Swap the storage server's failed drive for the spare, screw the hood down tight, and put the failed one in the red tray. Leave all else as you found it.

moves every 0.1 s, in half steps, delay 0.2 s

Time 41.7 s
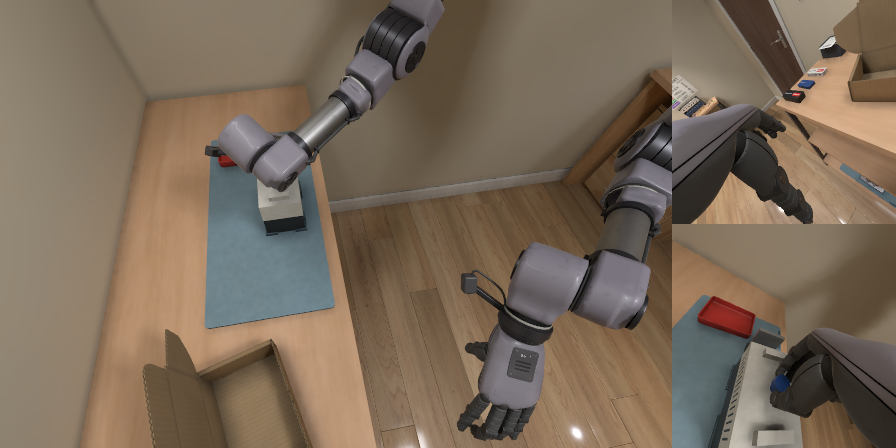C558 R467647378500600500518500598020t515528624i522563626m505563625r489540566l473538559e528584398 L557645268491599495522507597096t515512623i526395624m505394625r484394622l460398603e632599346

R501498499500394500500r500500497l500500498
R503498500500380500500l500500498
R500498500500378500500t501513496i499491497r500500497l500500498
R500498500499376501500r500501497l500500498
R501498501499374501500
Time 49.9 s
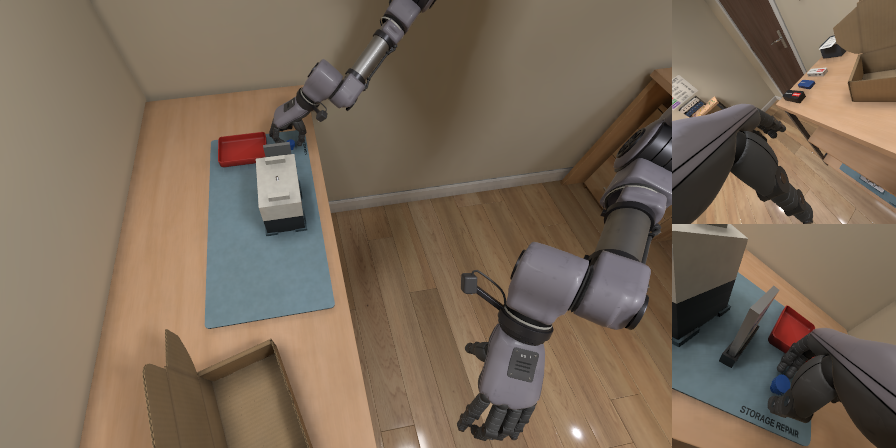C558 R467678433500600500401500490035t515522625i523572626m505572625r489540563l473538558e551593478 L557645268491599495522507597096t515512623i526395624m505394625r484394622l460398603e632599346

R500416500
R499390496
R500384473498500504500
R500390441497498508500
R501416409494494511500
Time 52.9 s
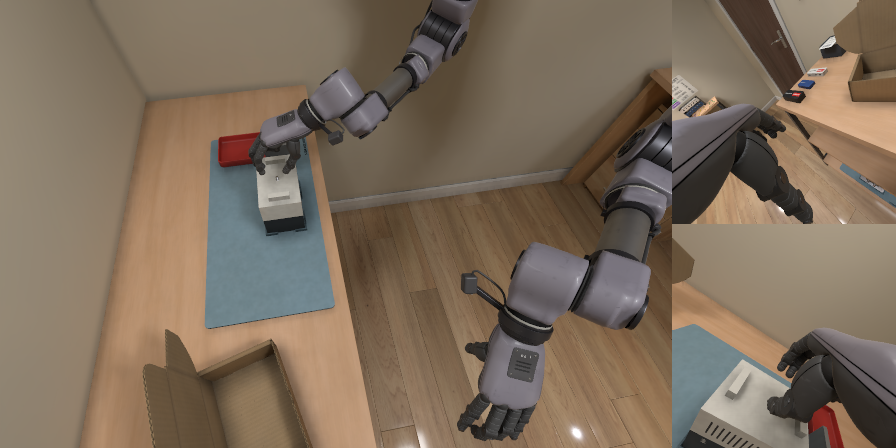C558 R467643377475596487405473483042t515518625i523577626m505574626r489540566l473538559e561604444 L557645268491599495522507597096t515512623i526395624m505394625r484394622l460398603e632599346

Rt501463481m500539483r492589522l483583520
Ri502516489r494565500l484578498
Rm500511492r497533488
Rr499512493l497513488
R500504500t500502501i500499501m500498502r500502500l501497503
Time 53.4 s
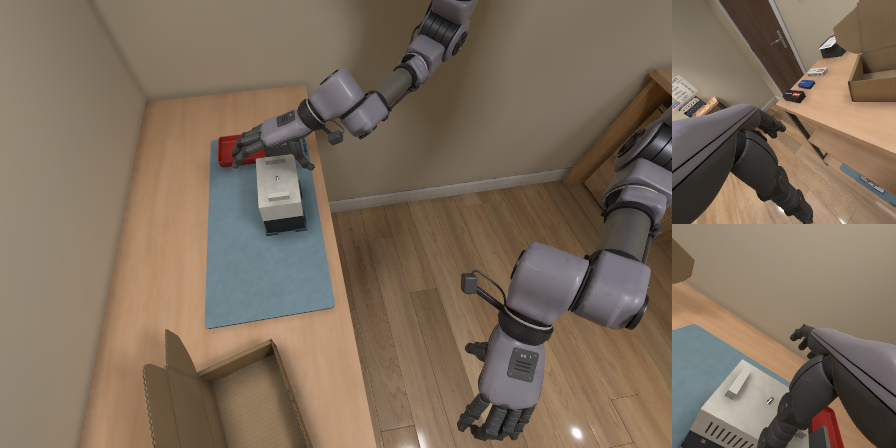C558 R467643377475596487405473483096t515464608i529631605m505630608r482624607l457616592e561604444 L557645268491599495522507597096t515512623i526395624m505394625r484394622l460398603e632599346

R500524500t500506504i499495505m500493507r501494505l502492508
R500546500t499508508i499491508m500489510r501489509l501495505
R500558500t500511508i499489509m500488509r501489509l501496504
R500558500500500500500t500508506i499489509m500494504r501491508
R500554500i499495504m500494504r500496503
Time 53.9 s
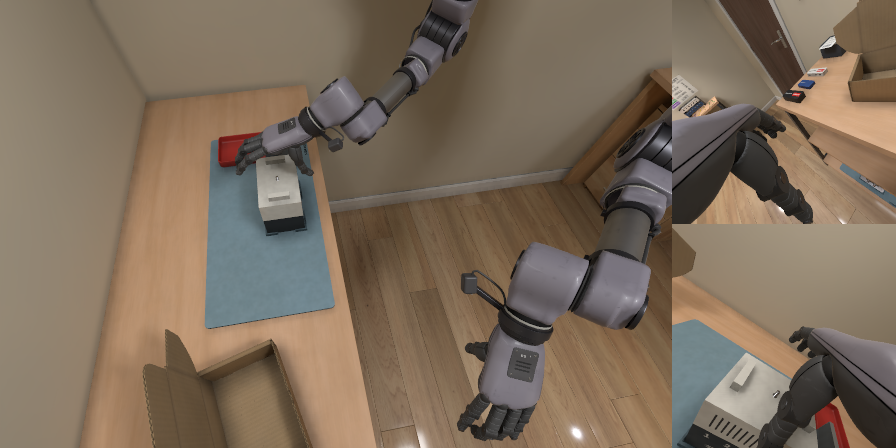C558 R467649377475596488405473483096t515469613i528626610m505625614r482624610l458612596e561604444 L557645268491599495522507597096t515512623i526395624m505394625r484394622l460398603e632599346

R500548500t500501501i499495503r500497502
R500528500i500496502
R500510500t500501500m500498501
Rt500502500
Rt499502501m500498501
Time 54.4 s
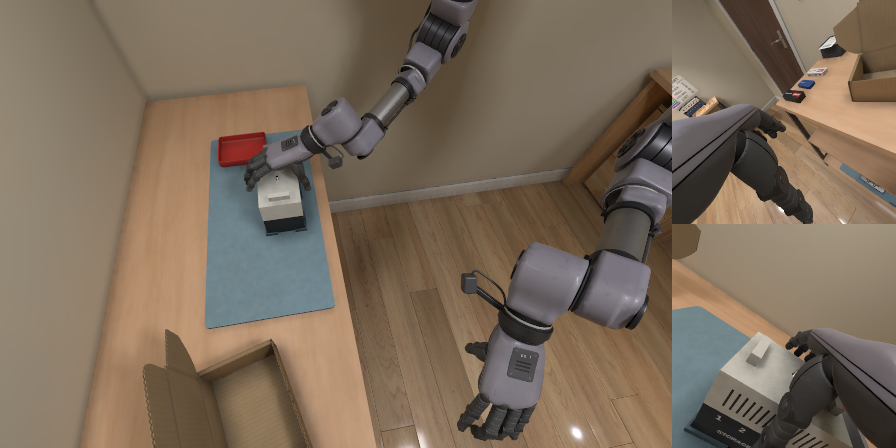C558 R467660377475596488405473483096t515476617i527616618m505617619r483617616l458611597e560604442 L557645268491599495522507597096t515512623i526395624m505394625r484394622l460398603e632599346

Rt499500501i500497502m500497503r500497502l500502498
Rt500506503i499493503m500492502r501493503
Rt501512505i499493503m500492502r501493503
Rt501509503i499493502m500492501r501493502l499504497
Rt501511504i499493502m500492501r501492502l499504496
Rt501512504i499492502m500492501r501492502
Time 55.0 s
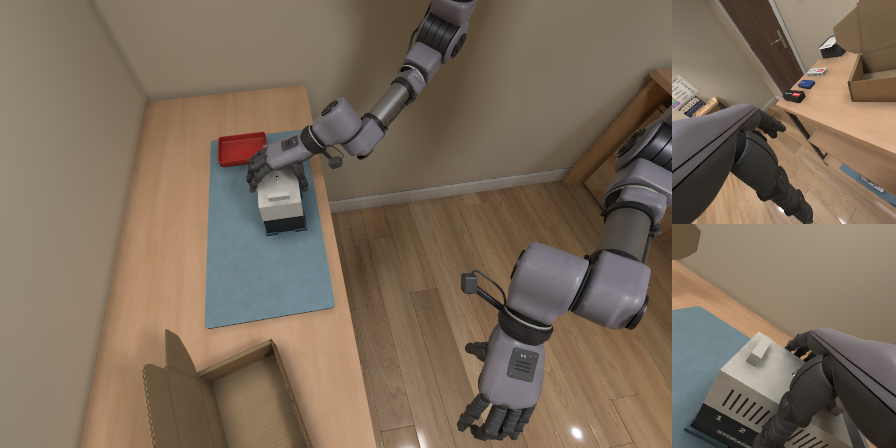C558 R467660377475596488405473483096t516484621i526608621m505608622r484610619l458613595e560604443 L557645268491599495522507597096t515512623i526395624m505394625r484394622l460398603e632599346

Rt502513504i499492502m500493501r501492502
Rt502515504m500493501r501492501l500501499
Rt502516504i499492502m500492501r501492501
Rt501516503m500493500
Rt500512503r501494501
Ri499494501r501495501
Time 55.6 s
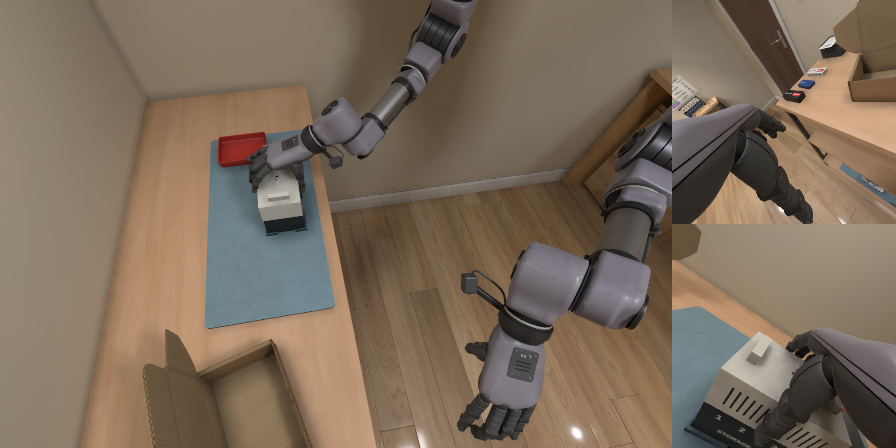C558 R467660377474596488406473482096t517489623i526605622m505602623r484602620l457617591e560604443 L557645268491599495522507597096t515512623i526395624m505394625r484394622l460398603e632599346

hold
R500496500
R500474500
R500448500
R500426500
R500420500
R500416494500496500500
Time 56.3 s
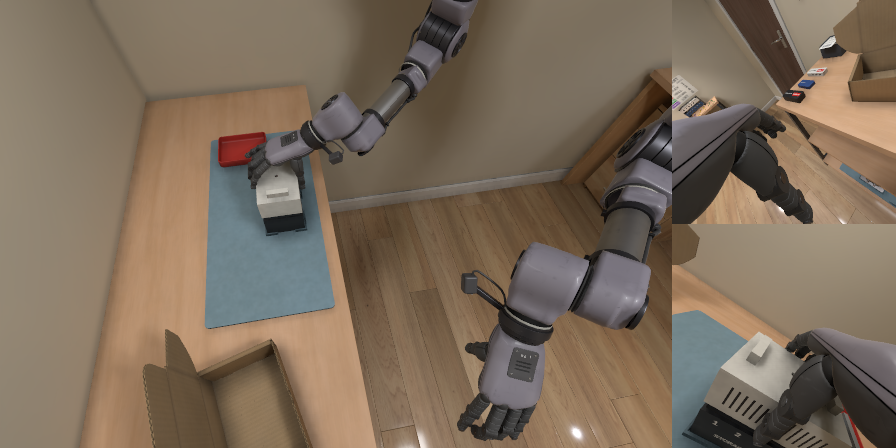C558 R467655377475596487405473483096t517489623i526604622m505601623r484602621l457617591e561604443 L557645268491599495522507597096t515512623i526395624m505394625r484394622l460398603e632599346

R501420483500490500500
R507444448500468500500
R513476410501446499500
R517498388500432500500
R517508382500428500500
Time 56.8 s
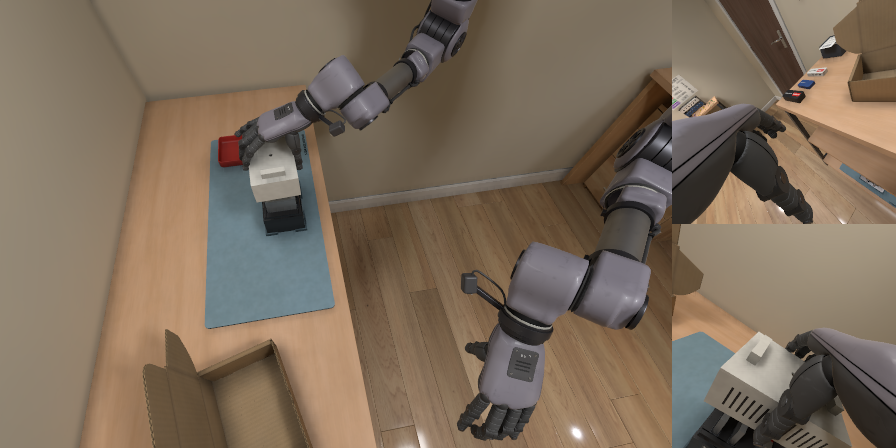C558 R468636373476596485408473473096t517489623i526604622m505601623r484602621l457617591e560604443 L557645268491599495522507597096t515512623i526395624m505394625r484394622l460398603e632599346

R517514382500426500500
R517520385499428499500
R514540403497440500500
R512562424497454500500
R506582456499474499500
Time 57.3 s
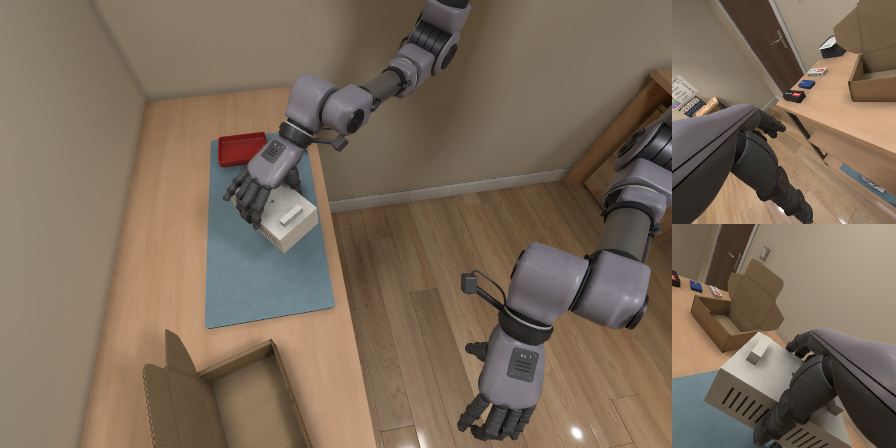C558 R473638343489596475440474424096t517489623i526604622m505601623r484602621l457617591e551603428 L557645268491599494522507597096t515512623i526395624m505394625r484394622l460398603e632599346

R502590482499488499500
R500596497
R500590503500500500500
R500576503
R500552500
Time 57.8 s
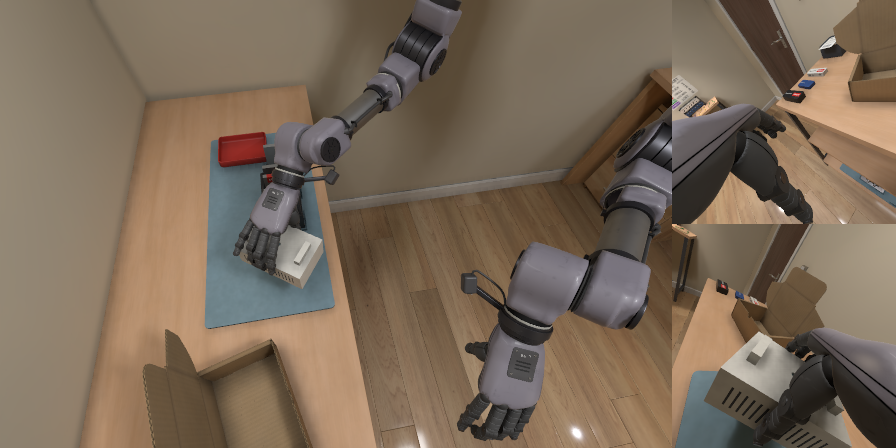C558 R475658332496596472460473413096t517489623i526604622m505601623r484602621l457617591e544599419 L557645268491599494522507597096t515512623i526395624m505394625r484394622l460398603e632599346

R500530500
hold
hold
hold
R501504501
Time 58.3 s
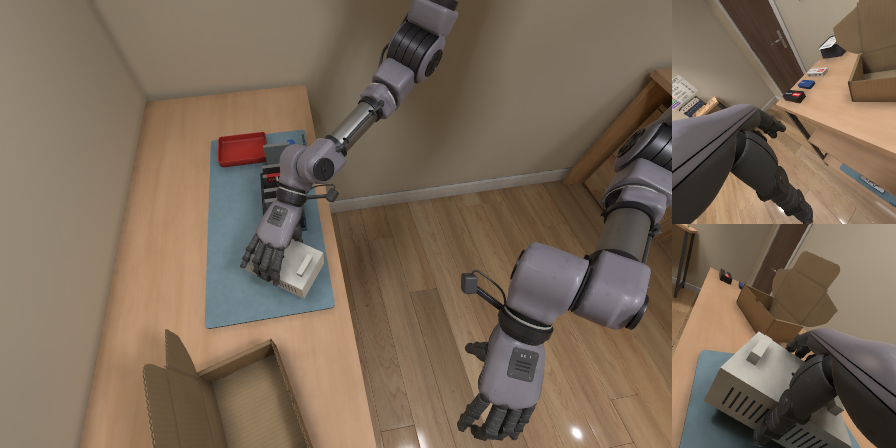C558 R475670332495596472460473413096t517489623i526604622m505601623r484602621l457617591e541597415 L557645268491599495522507597096t515512623i526395624m505394625r484394622l460398603e632599346

R500508500
R500510500
R497510500
R499512501
R500512500
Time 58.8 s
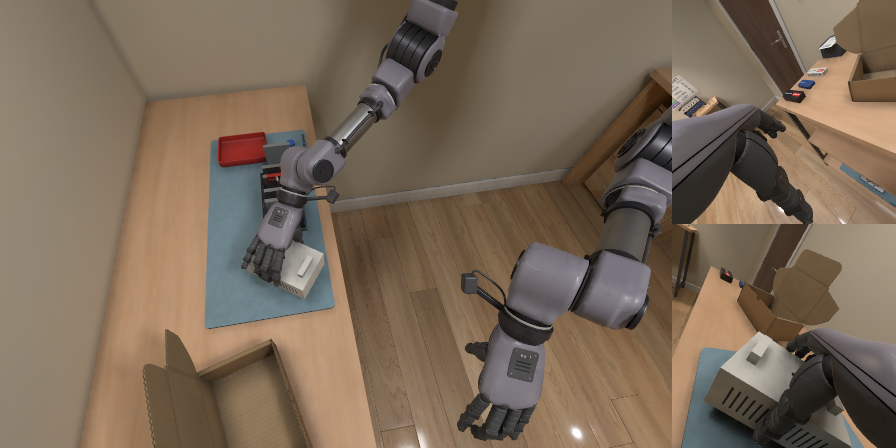C558 R475672332496596472460473413096t517489623i526604622m505601623r484602621l457617591e541597415 L557645268491599495522507597096t515512623i526395624m505394625r484394622l460398603e632599346

R500510500
R500510500
R499512501
R500512500
R499510499499502501500
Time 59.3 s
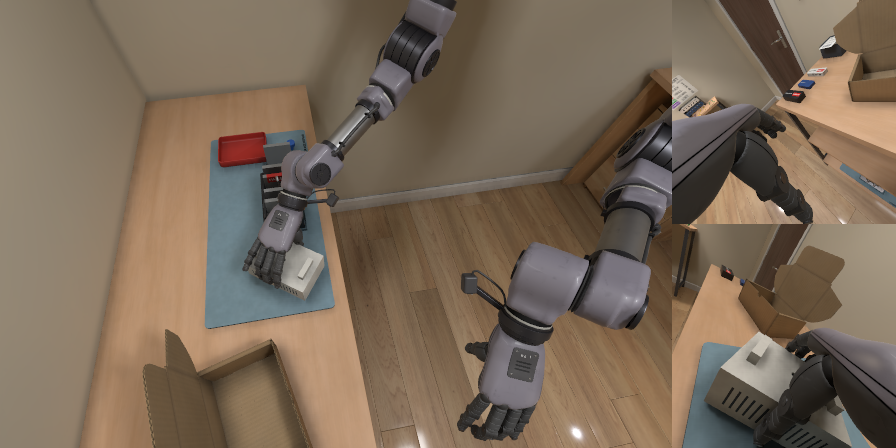C558 R475675332496596472460473413096t517489623i526604622m505601623r484602621l457617591e539596413 L557645268491599495522507597096t515512623i526395624m505394625r484394622l460398603e632599346

R499510499
R501498501501500499500
hold
hold
hold
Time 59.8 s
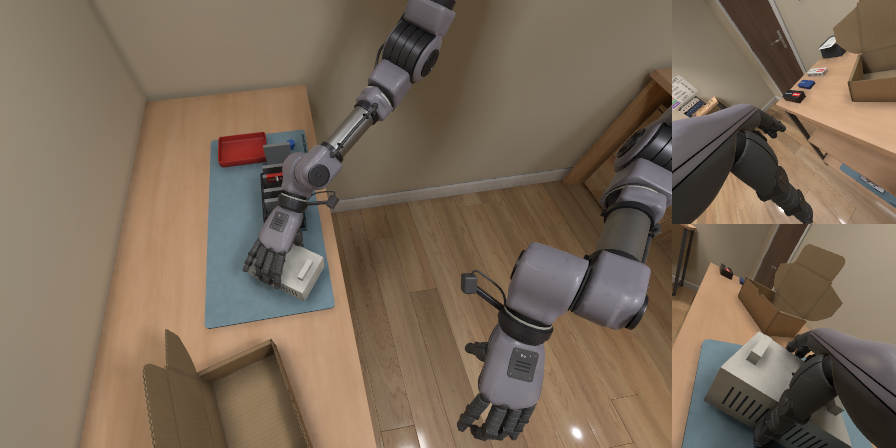C558 R475676333495596472459473413096t517489623i526604622m505601623r484602621l457617591e539596413 L557645268491599495522507597096t515512623i526395624m505394625r484394622l460398603e632599346

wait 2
Rt497489496i501507498m500508499r499508498l500502498
Rt496484493
Ri501507498
R499500499499500501500i501507497m500508498r499507497
Rt499494496i500503499m500505499r500505499
Ri500499501m500503500r500503499
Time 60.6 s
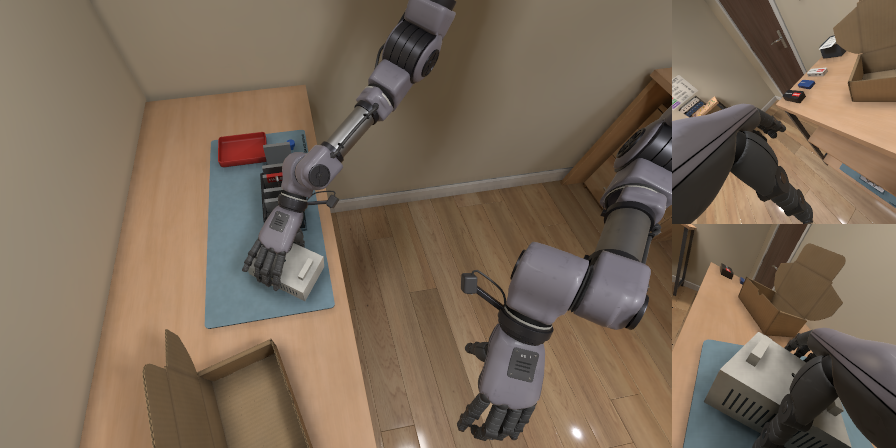C558 R475676332495596473459473413096t514477619i527611620m505608622r484609619l456619589e539596413 L557645268491599495522507597096t515512623i526395624m505394625r484394622l460398603e632599346

Rt500497498r500501500
Rm500500501r500501500
Ri500499501m500501501
Rt500500501
Rm500502500r500501500
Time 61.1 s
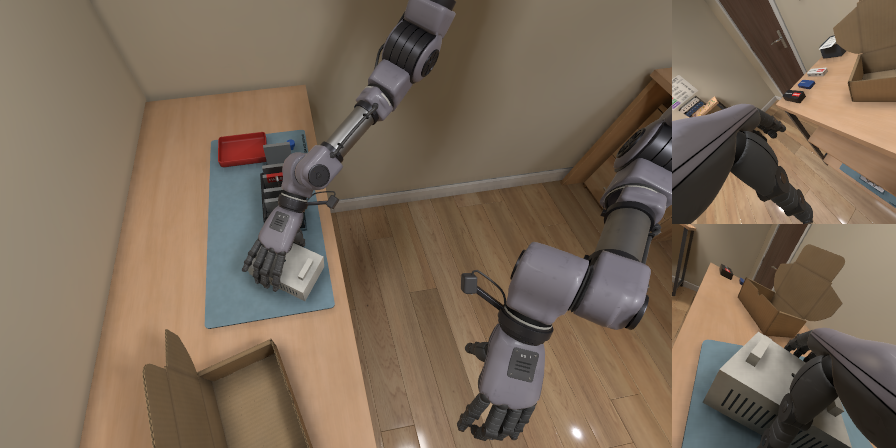C558 R474676332495596472459472413096t514472616i527611620m505613622r483614617l456619589e539596412 L557645268491599495522507597096t515512623i526395624m505394625r484394622l460398603e632599346

Ri500501500m500502500r500501500
Rt499494497i500502500m500503500r500502500
Ri500502499
R501500499i500503499m500502500r500502500
Ri500504498m500502500r500502500
Ri500502499m500502500r500502499
Ri500502499m500502500r500502499
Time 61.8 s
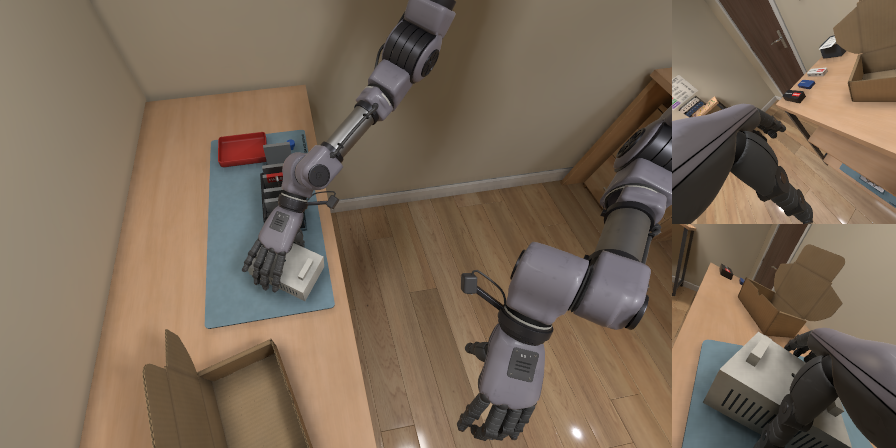C558 R475676332495596472459472413096t514476618i527614620m505618622r483618617l456619589e539596413 L557645268491599495522507597096t515512623i526395624m505394625r484394622l460398603e632599346

Rm500502500r500502499
Ri500501500m500502500
R500484500i500501500m500502500
R500458500i500501499m500502499
R500426500t500497498i500502499m500502500
R501402501i500502499
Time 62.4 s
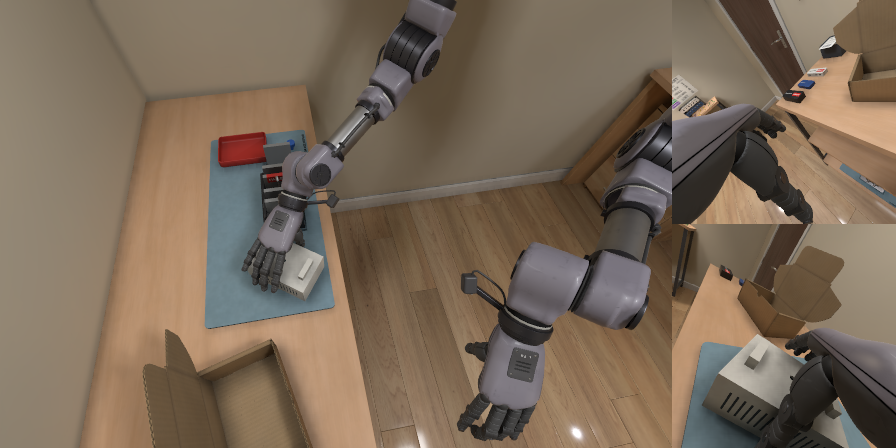C558 R474673332495596472459472413096t514475617i527618619m505622622r482620616l456619589e539596413 L557645268491599495522507597096t515512623i526395624m505394625r484394622l460398603e632599346

R500386503
R500378506501504499500
R496396528503518497500t500501501
R490422563504538496500
R487456596507556493500
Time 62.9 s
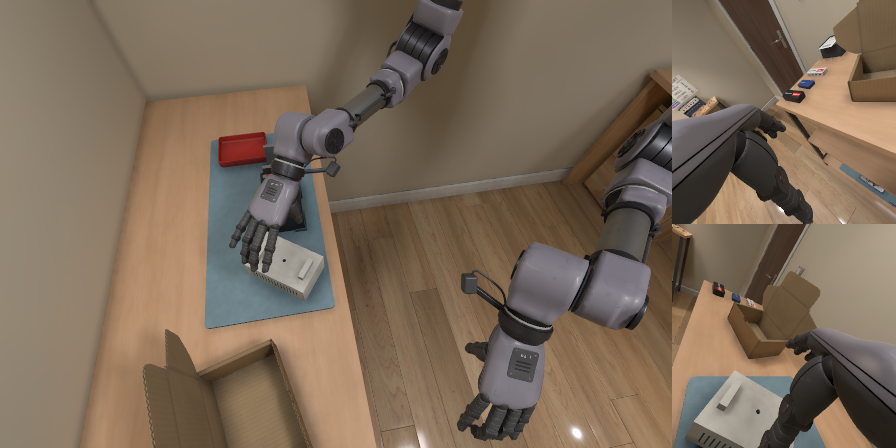C558 R474647333494596473457473414096t514472616i527620618m505624622r482621616l456619589e546600421 L557645268491599495522507597096t515512623i526395624m505394625r484394622l460398603e632599346

R484486610510566493500t500497498
R482504617510570493500
R480512618513570494500
R480510618513570494500t500499500
R481510612512568495500t500501501
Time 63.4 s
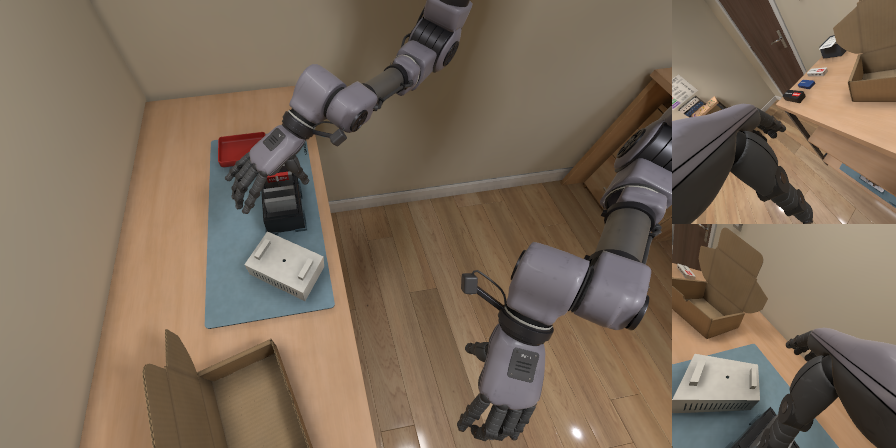C558 R471639359488598484418481446096t514472616i528620618m505624622r482621616l456619589e554604434 L557645268491599495522507597096t515512623i526395624m505394625r484394622l460398603e632599346

R483510597510560496500
R487510572509544495500t499496498
R491506543506526497500
R496504520504510499500
hold
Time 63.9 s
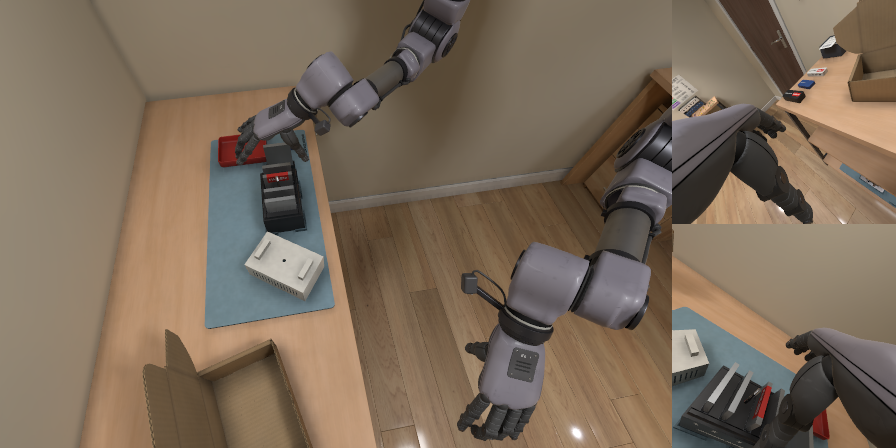C558 R466641383489599497401488490096t514477618i528620618m505624622r482621616l456619589e555604443 L557645268491599495522507597096t515512623i526395624m505394625r484394622l460398603e632599346

hold
hold
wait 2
Rt500498499i500498501m500493502r500498501
Rt500503502i499493504m500461502r502480505l502492507
Rt501509504i499488506m500429479r505439496l509461516
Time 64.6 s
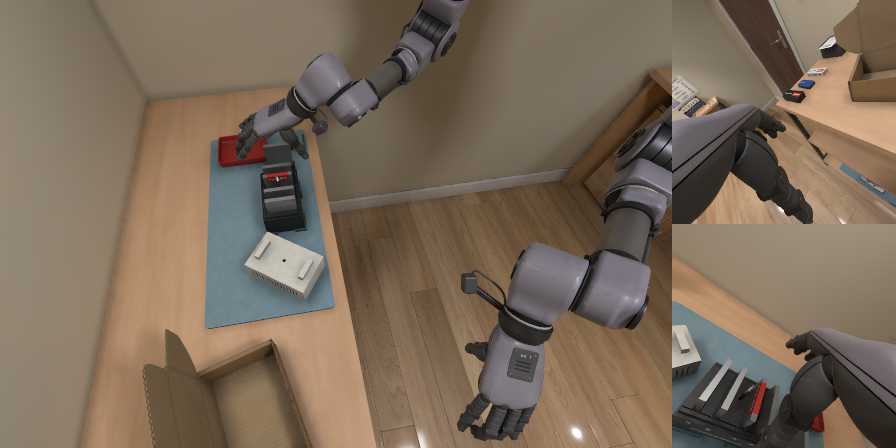C558 R466641385489599499401489492096t514475618i527620618m505624622r482621616l456619589e555604443 L557645268491599495522507597096t515512623i526395624m505394625r484394622l460398603e632599346

Rt501511505i499487506m500431460r506426466l515427499
Rm500459456r504443447l514429467
Rm500487473r501476457l508457458
Rl502488471
Rm500499494r500499493
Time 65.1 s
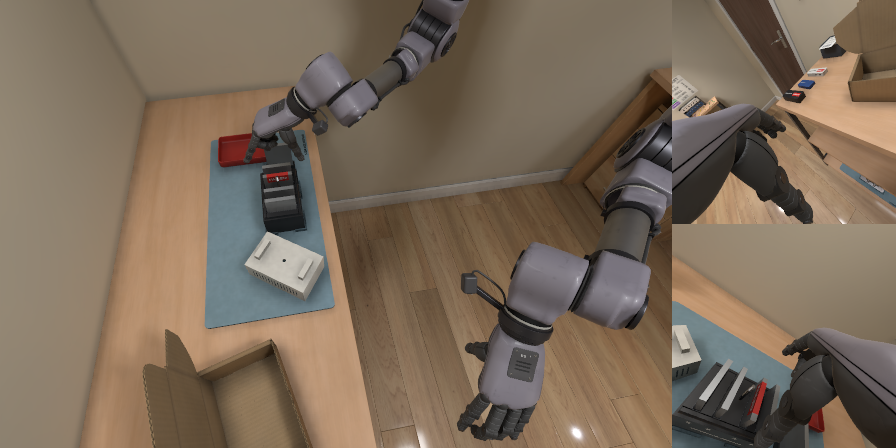C558 R466641384489599499401489492073t515486622i526605624m505545584r489541579l473541580e555604443 L557645268491599495522507597096t515512623i526395624m505394625r484394622l460398603e632599346

R500504500t500502501i500499501m500500495r500500496l500500495
R500526500t500505501i500495501r500501497
R500550500t500508502
R500562500t500505501i499494500
R500560500i500498501
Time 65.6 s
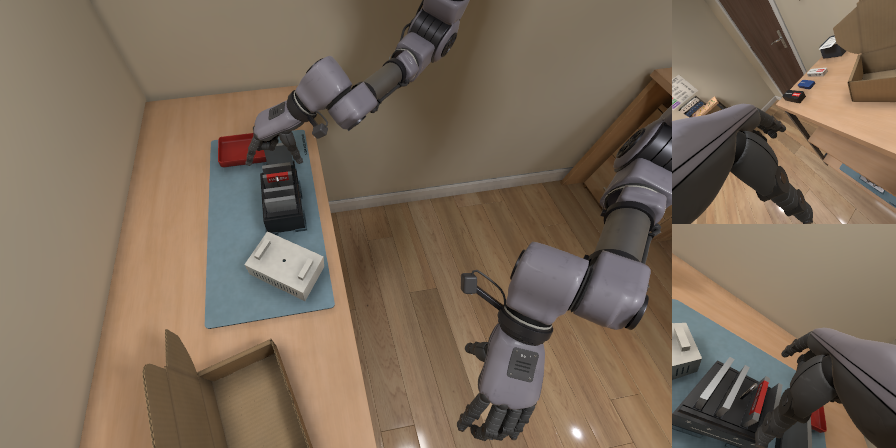C558 R466644384489599499401489492067t515490624i526601625m505543575r489540566l473537560e555604443 L557645268491599495522507597096t515512623i526395624m505394625r484394622l460398603e632599346

R500554500t500504501i500494501m500500498r500500499l500500499
R500544500t500499500i500499500m500500499r500499500l500501500
R500528500t500502500r500499500l500501500
Rt500503501i500499501r500500499
Rt500511502i499490502m500500497r500500497l500500498
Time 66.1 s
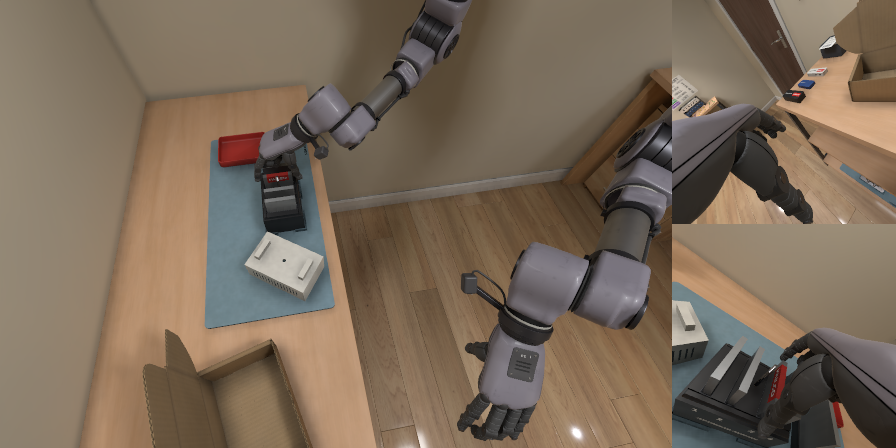C558 R466658384489599499401489492059t515495625i525595626m505544573r489540566l473538559e556604442 L557645268491599495522507597096t515512623i526395624m505394625r484394622l460398603e632599346

Rt500516501i499483501
Rt500514501i499485500m500500497r500500497l500500497
Rt500509500m500500497r500500497
R500500500t501516500i499485499m500500497l500500498
Rt502521500i499481499m500500497r500500497l500500498
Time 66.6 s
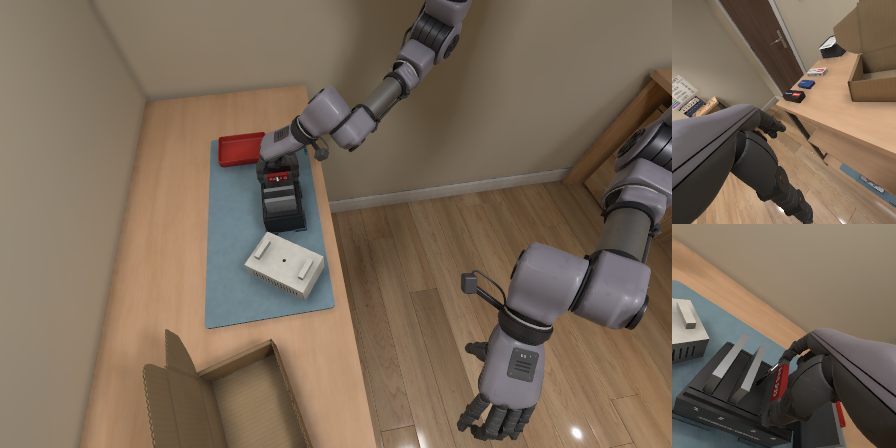C558 R466659384489599499401489492044t515505626i524586627m505544570r489540562l473538557e556604441 L557645268491599495522507597096t515512623i526395624m505394625r484394622l460398603e632599346

R500490500t502523498i499478497m500500497r500500497l500500498
R500470500t502523498m500500497l500500498
R500450500m500500497r500501498l500501498
R500440500t502524497i498477497m500500497r500501498l500501498
R499440501t502525497i498476497m500501498l500501498
R499440501
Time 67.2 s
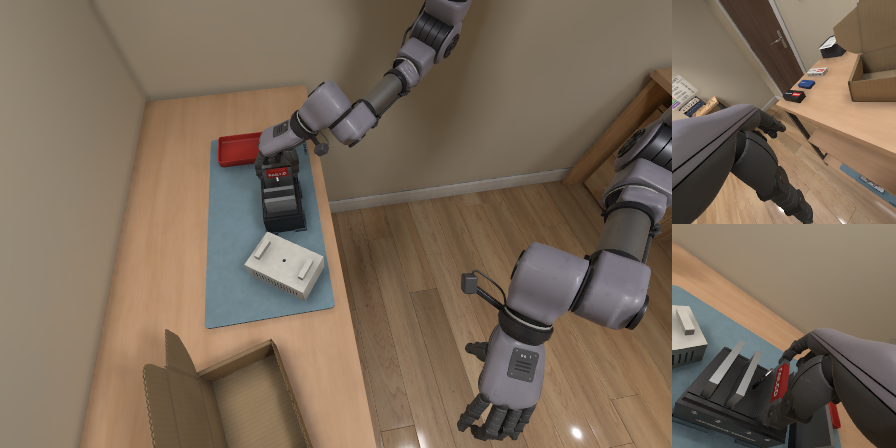C558 R466653384489599499401489493043t514506626i524585627m505544565r489540558l473538554e556604442 L557645268491599495522507597096t515512623i526395624m505394625r484394622l460398603e632599346

R500432500t503525498m500501499r500501499l500501498
R499418499
R491418505503490497500
R478436520508468490500r500502499
R469460534513446485500
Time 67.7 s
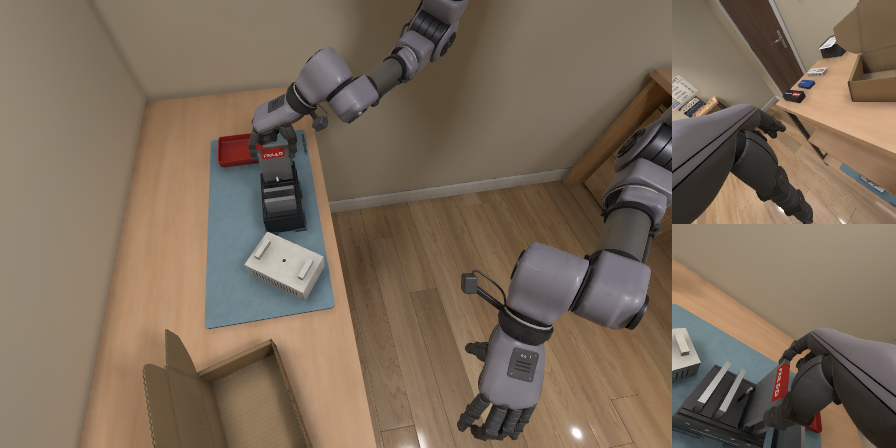C558 R466636384489599499401489492043t513506625i524585627m505545563r488541556l472540551e554604443 L557645268491599495522507597096t515512623i526395624m505394625r484394622l460398603e632599346

R463482542516432482500
R460496542515426481500t505525498
R458504543515426481500
R458504546512426484500
R454510553508424488500
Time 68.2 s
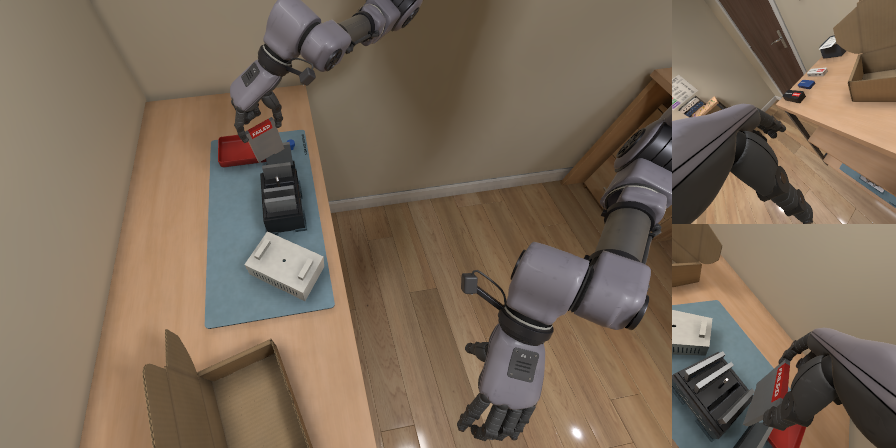C558 R459627393499600508414503448043t514506625i524585627m505545563r488543555l472540550e532593463 L557645268491599495522507597096t515512623i526395624m505394625r484394622l460398603e632599346

R450516561500424494500
R446524568491426502500
R444532572484430512500
R446542571479442522500
R450552567479452530500
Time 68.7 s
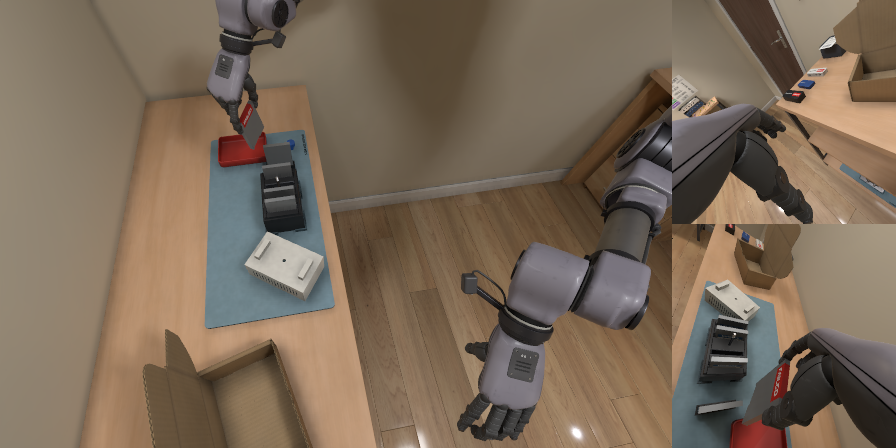C558 R448630407499599513466512407044t515506625i524585627m505545563r488543555l472540550e513570480 L557645268491599495522507597096t515512623i526395624m505394625r484394622l460398603e632599346

R459560559478464539500
R465568554479472546500
R471570548484480547500
R478558536487488539500
R485538522492492527500
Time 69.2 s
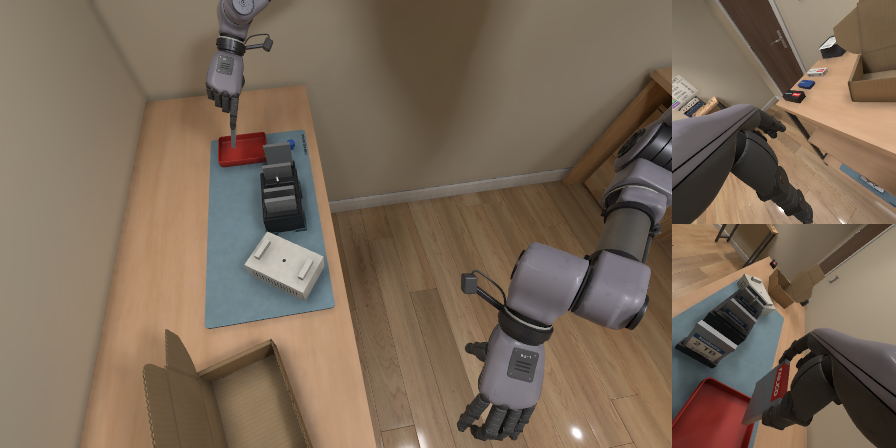C558 R435644422470595490505491401044t515506625i524585627m505545563r488543555l472540550e510564483 L557645268491599495522507597096t515512623i526395624m505394625r484394622l460398603e632599346

R492518510497496514500
R499504501
hold
hold
R500514500t502524498i498478497
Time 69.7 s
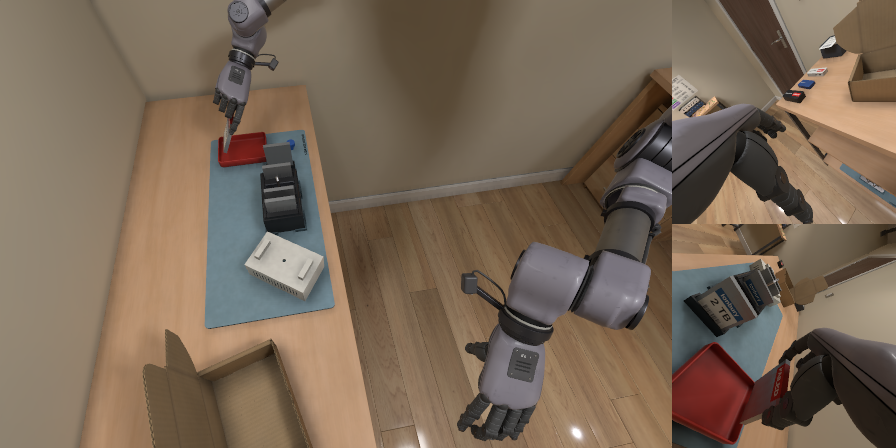C558 R431652427452586481514486402044t515506625i524585627m505545563r488543555l472540550e512569480 L557645268491599495522507597096t515512623i526395624m505394625r484394622l460398603e632599346

R500528500t502521499i498481498
R500536500t502518499i499483498
R500536500t503517499i499485498
R503534500t502516500i499485499
R508530500t502515499i499486499
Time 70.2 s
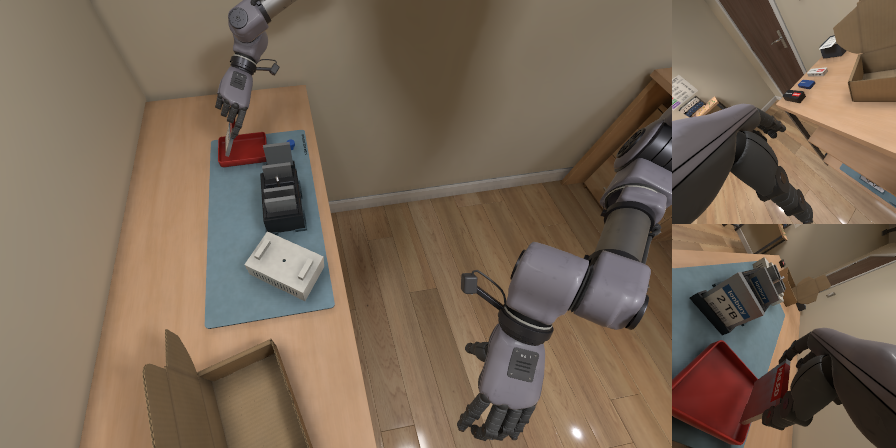C558 R431657427452586481514486402044t515506625i524585627m505545563r488543555l472540550e512572476 L557645268491599494522507597096t515512623i526395624m505394625r484394622l460398603e632599346

R515526502i499487500
R521522505t501514500
R525522507
R522524504t501516499i498483498
R520524504
